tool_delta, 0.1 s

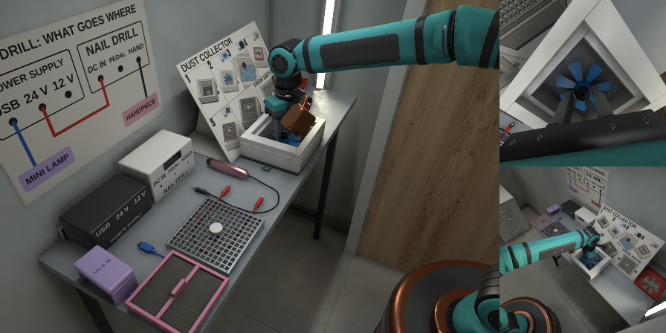R 95 566 859, 0 100 0, 87 1 50, 35. Camera 621, -1 63 78, 100 1 0

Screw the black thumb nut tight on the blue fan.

R500500500500500502500
